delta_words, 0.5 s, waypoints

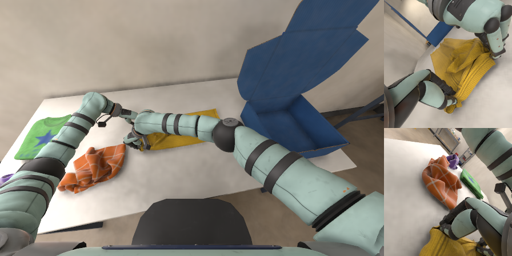R -255 541 270, 0 100 0, -100 0 0, 0, tips 12 30 103, 17 36 103, 3 38 106. L -278 541 397, 7 100 1, -97 7 -21, 0, tips 12 -29 105, 18 -41 105, 3 -41 105. Base. Head 0 48. Camera 562, 0 82 57, 100 0 0

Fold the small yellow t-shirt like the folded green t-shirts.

R right 37 up 46 away 5 tipaway 0t506530484i497480487m502488492 L right 37 up 46 away 8 tipaway 0t506462479i495524485m502511493 B500500500
